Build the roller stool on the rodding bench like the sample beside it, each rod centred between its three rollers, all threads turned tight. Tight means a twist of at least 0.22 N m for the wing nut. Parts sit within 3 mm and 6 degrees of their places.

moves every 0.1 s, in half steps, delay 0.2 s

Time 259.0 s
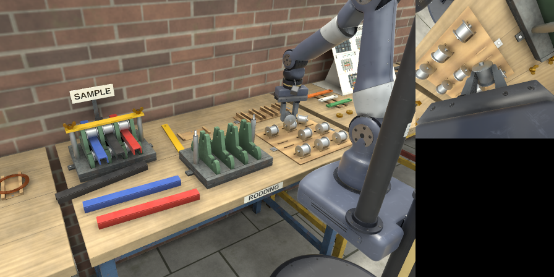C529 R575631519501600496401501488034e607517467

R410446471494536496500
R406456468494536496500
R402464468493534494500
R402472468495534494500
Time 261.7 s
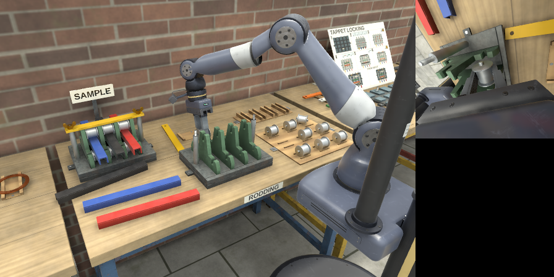C529 R496637493515596475452529583034e558544475

hold
R504500498
R504506498499500498500
R504514498
R502518499
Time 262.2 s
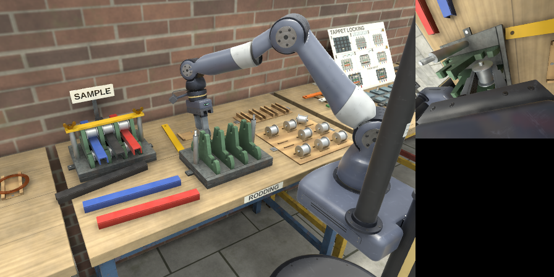C529 R496637492515596475452529583034e558544475

R502518499
R502520499
R503522501
R503522501
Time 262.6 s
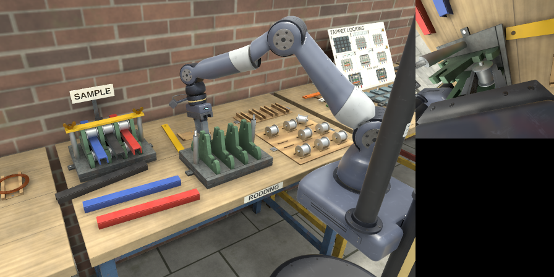C529 R496641492516595475452530583034e556546476

R502520499
R504516498
R504508498
hold
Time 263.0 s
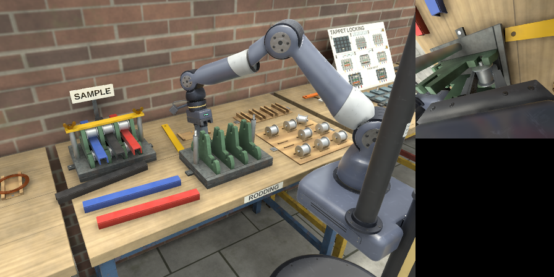C529 R496647492516595475452530583034e554549477

hold
R504500498500500500517
hold
R502498499
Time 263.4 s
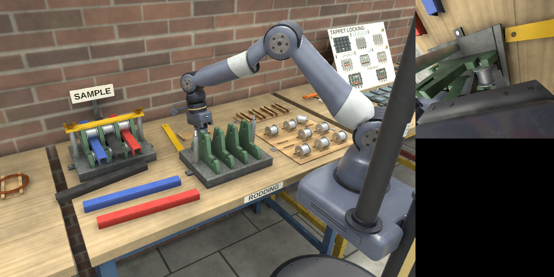C529 R496648492516595475452530583034e554549477

hold
R499486503
R497462508
R497434512501502502500
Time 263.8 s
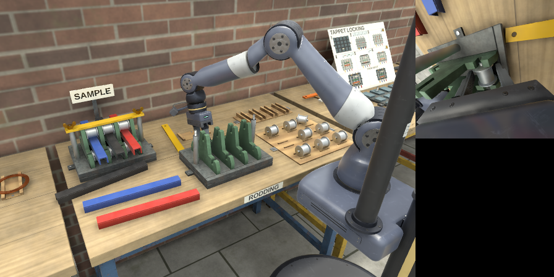C529 R496648492516595475452530582051e554549477

R496410511502502505500
R503400512505502506500
R517398518505500506500
R544422528505500506500
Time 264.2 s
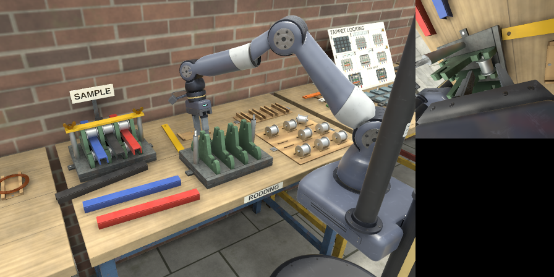C529 R495636494514596476452528583051e558545476

R572458542505502506500
R591488549506502504500
R596504551506500504500
R598510550507500506500
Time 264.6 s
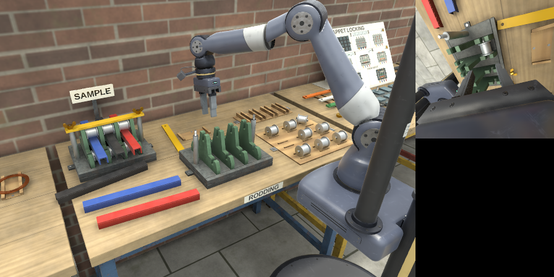C529 R506619502509598480452522585051e573532475

R598510550507502506500
R598510550508500503500
R598510550508500503500
R598510550508500503500
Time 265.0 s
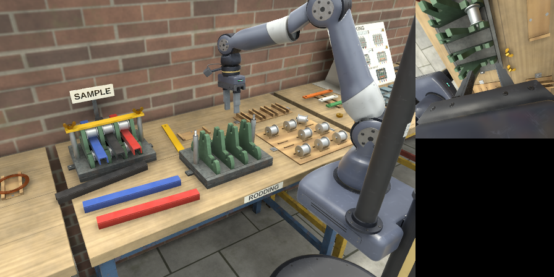C529 R524621512505599484452516586051e583527475

R598512552508500503500
R597512553508500503500
R596512551510500502500
R586526544509498500500
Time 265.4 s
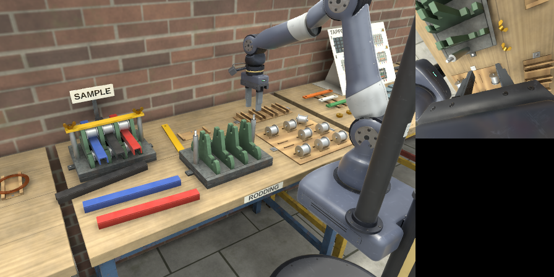C529 R548624525502599490451510587051e596522476

R569550536509498500500
R545566526507500501500
R520566511506500499500
R505556502
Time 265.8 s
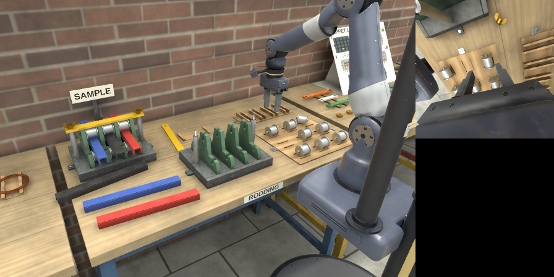C529 R565632534501600496450504587051e600522480

R500546500504498500500
R500530500
hold
hold
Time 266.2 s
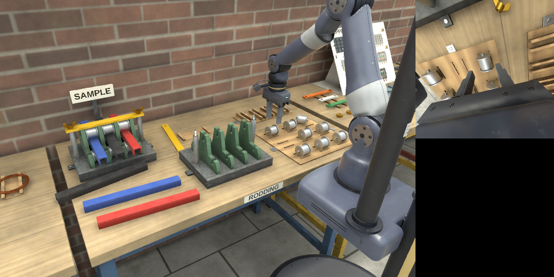C529 R566643535501600499450501587051e597525484

hold
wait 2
R500500500
hold
hold
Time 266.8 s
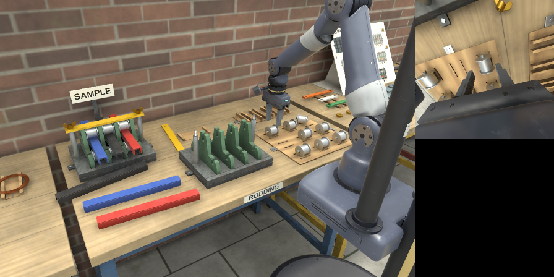C529 R566645535501600500450501586051e597525484

hold
R500520500
R500538500
R500542500
R502536499
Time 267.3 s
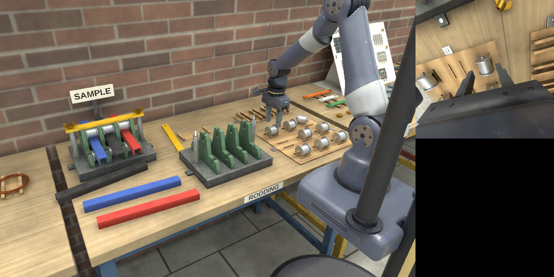C529 R566648535501600499450501586051e596526486

R501528497
R502520499
R502512499
hold
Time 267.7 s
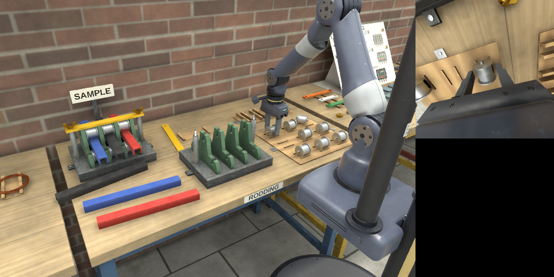C529 R566656535501600499450501586051e593530491

hold
hold
R502498499502500499460
R500498500502500499460
R500498500500500500460
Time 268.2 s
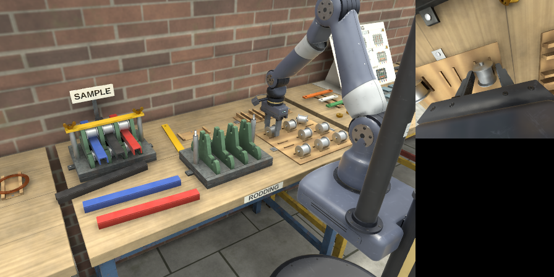C529 R566656535501600500450501586049e593530491

R502500499500500500464
hold
hold
R502490499
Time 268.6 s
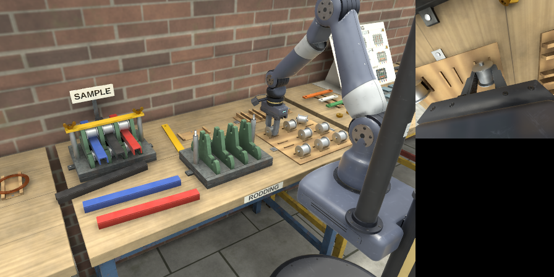C529 R565656535501600500450500586033e593530491

R502472499
R499446498503500501500
R497420493504500500500
R491408484505498498500
R482404475507498497500
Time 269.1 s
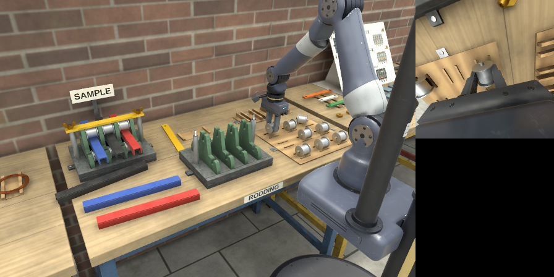C529 R565651535501600501450500586033e595527487

R473408464508500498500
R464414455507500501500
R457424445507500501500
R452432438507500501500
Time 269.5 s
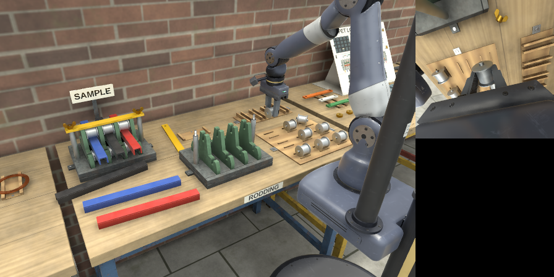C529 R561631530502600506449496586033e600520472

R448442434507500501500
R444450431506500504500
R441456428506500504500
R440462426506500504500
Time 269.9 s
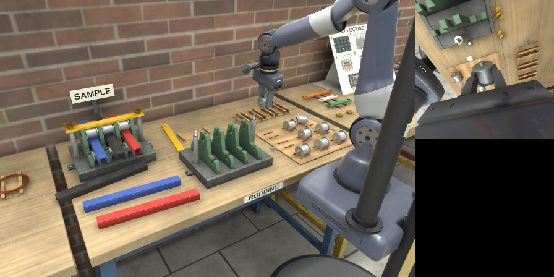C529 R551616517502599512449490586033e605516460

R438468423504498505500
R438474423505498506500
R437482421505500506500
R436492422505500506500
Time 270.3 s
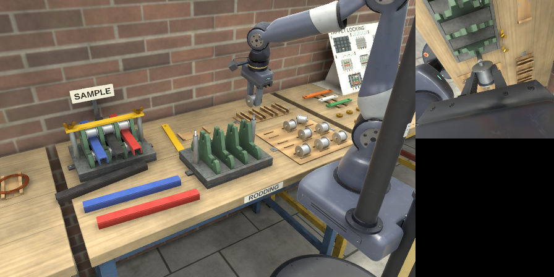C529 R537608501499599517449485585033e607515453

R436506424503500507500
R437522425503500507500
R445542433503500507500
R453562445503500507500
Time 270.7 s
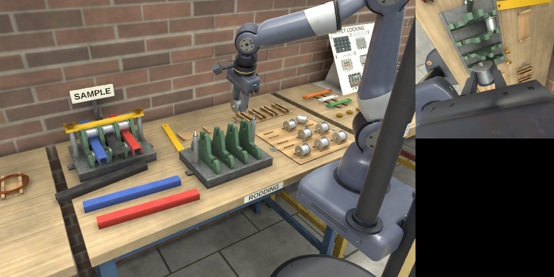C529 R523606483495598521450479584033e603515451

R466576459503500507500
R477582473501498506500
R487576486501498506500
R495562494502500505500
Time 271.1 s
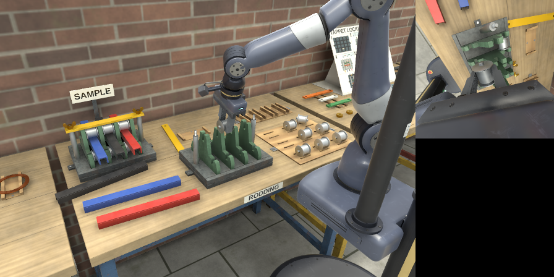C529 R513619470490596525451474583033e592518449

R499546498502500504500
R500536500
R503524501501500502500
hold
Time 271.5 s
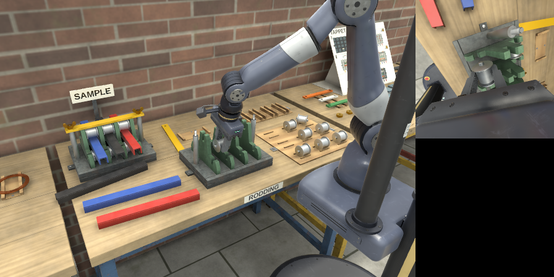C529 R510633468486596525451471583033e583521449

hold
hold
R500498500
R500500500
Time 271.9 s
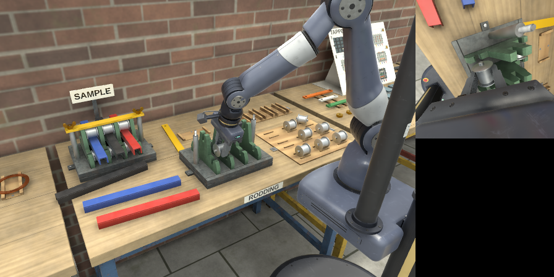C529 R511637468486596526452471582033e581522449

R503504501
R503510501
R503518501
R503520501
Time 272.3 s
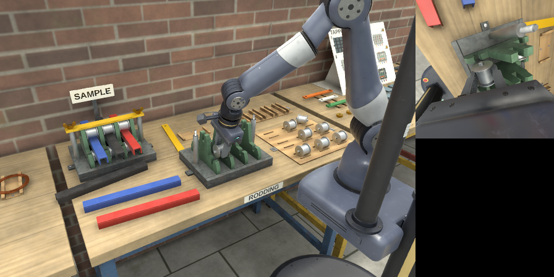C529 R510638468486596526452471582033e581522449

R503520501
R502522499
R502524499
R502522499
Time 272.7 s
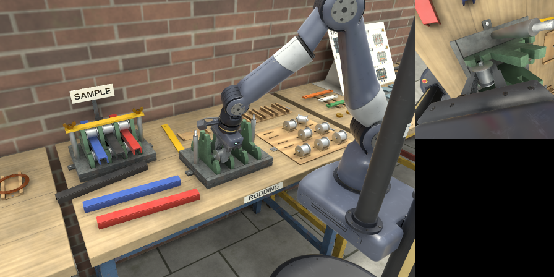C529 R510644468486596526452471582033e577525449

R503518501
R503510501
R503504501
hold
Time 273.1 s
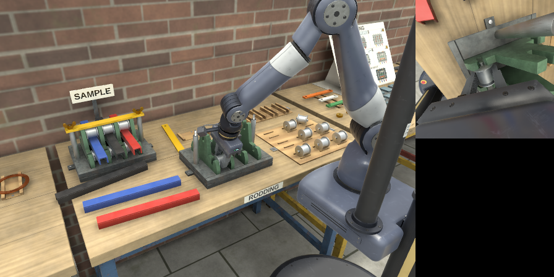C529 R510648468486596526452471582033e574526449

hold
R502502499498500501517
hold
hold
hold
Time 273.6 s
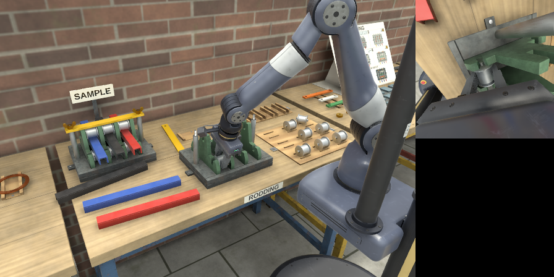C529 R511648468485596525452471582037e574526450

R504486498
R507466492
R510440489
R508418490
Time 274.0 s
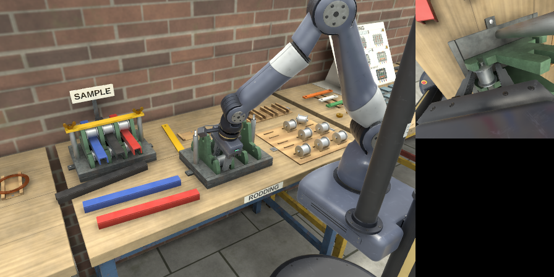C529 R511648468485596525452471583050e574526450

R521414497498500496500
R546426510498500492500
R570458523498502490500
R587496533496502491500
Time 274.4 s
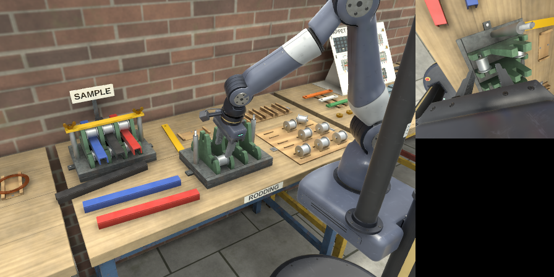C529 R513632466486596525451472583050e586520448

R593518539493500490500
R593524541493500490500
R596526542493500490500
R594526538491500491500
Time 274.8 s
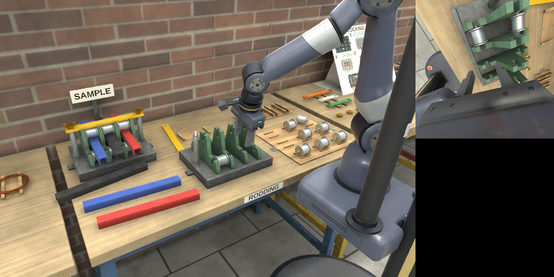C529 R533629474494598521450479584050e601516450

R593524539492500493500
R593524541490500493500
R594524538490500493500
R593526539489502496500
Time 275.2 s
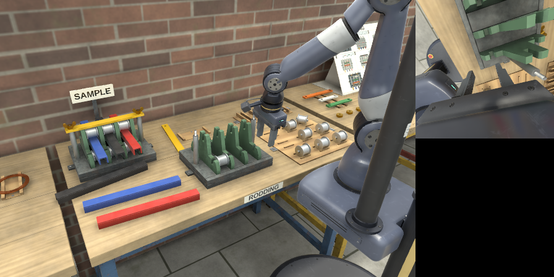C529 R551634481499599516449486585050e607515451

R590524538490502498500
R586524538491500500500
R574520532491500500500
R563516526492500502500
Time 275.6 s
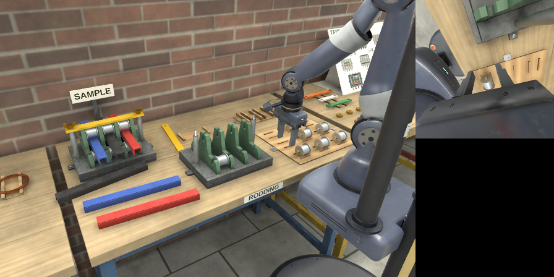C529 R571640490502600507449495586050e611514453

R549514521
R539510517496500502500
R525506511
R511502506
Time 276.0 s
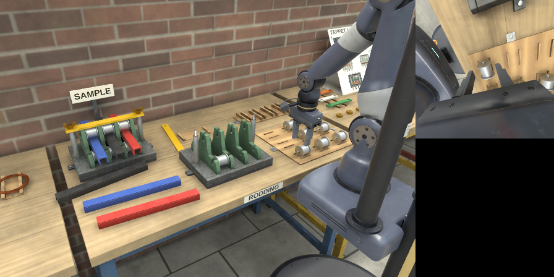C529 R585644496500600501449499586050e613515456

hold
hold
hold
hold
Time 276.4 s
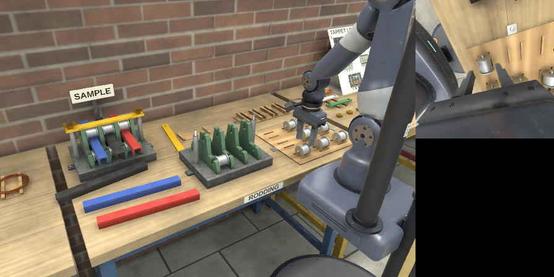C529 R588644497500600500449500586050e613515458

R501500502
R499500503
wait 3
R502520499
R502540499499500498500
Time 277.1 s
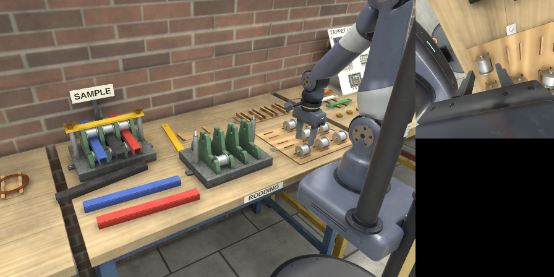C529 R588644498500600500449500586050e613515458

R502544499
R500536500
R502528499
R502520499
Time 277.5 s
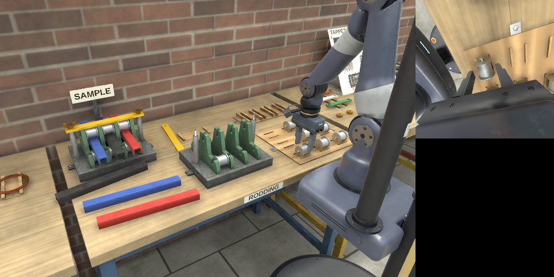C529 R588651498501600499449501586050e608517466

R502510499
hold
R500500500
hold
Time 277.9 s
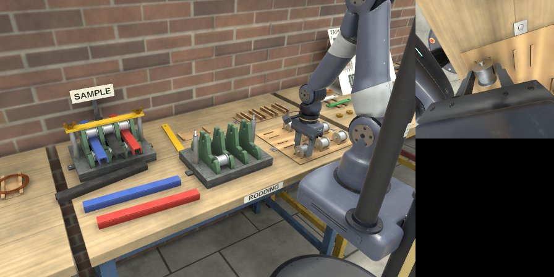C529 R588656497501600500449501586050e604518471

R500500500500500500460
R502498499500500500460
R503498501500500500460
R503500501500500500465
R500500500
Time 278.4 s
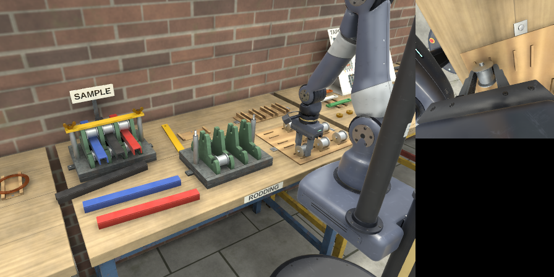C529 R588656497501600500449501586035e604518471

hold
R500496500
R500480500
R500460500498500501500
R493436499496500500500
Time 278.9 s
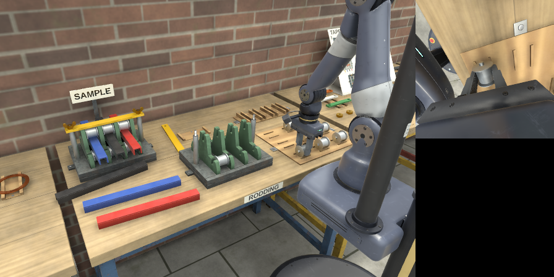C529 R588655497501600499449501586033e605518471

R482416499495502498500
R467408500495502498500
R453412502495502498500
R437420502493502499500
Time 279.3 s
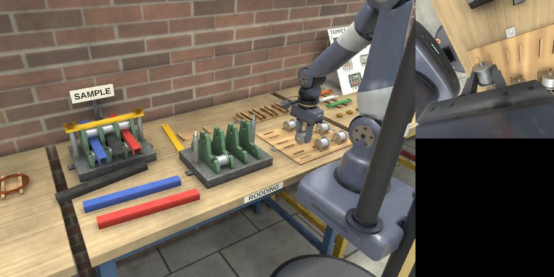C529 R584638497502600496450504587033e614514455

R427428503492502497500
R418434504492502497500
R414442504493502499500
R409448504493500499500
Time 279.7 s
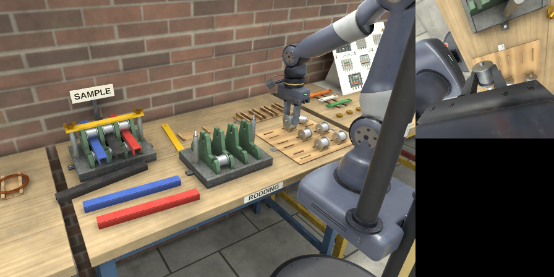C529 R571623498504600492451509587033e615514452

R408452505492500497500
R405458504492500497500
R403464505493500499500
R403470505495500498500
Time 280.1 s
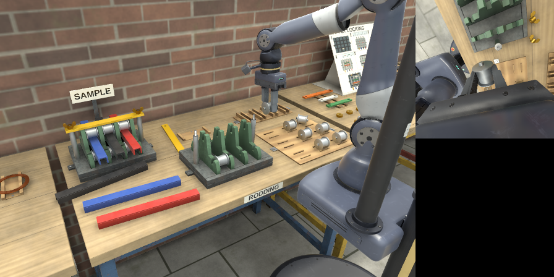C529 R550613498507599486452515587033e607515457

R401480504494500496500
R401498504494500496500
R403516505494498496500
R417542505495498498500
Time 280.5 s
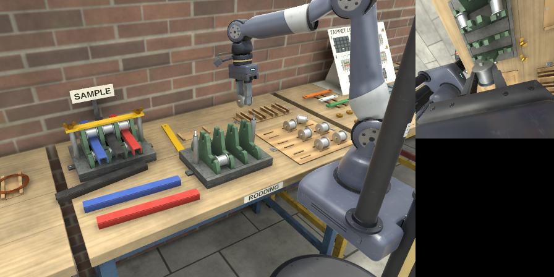C529 R528608499510598482453521586033e592520465

R434566504495498498500
R454578501495498498500
R474580501495500498500
R489568501497500497500
